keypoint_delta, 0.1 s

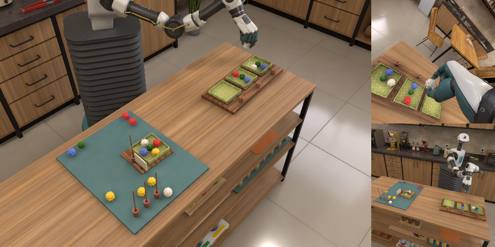R 277 870 1382, 0 100 0, 72 0 -69, 13, tips 16 28 124, 15 67 125, 7 44 64, -10 42 57, -22 41 52. Base. Camera 1095, 0 71 71, 100 0 0

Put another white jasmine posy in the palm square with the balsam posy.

R499500497510500492491500511t501507498i501493499m500500501r500500500l501499501 B509512516
